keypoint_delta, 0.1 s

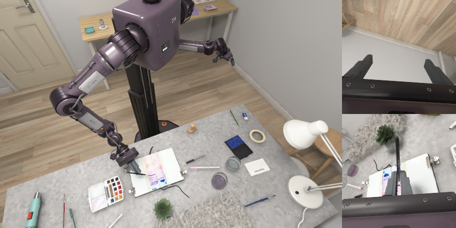R -189 924 329, 56 55 -63, -82 50 -28, 6. L 409 797 1117, 47 82 32, -61 4 79, 110. Base. Camera 1776, -1 79 61, 100 1 0

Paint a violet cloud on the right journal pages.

R518497503495503498506497502 L500500500
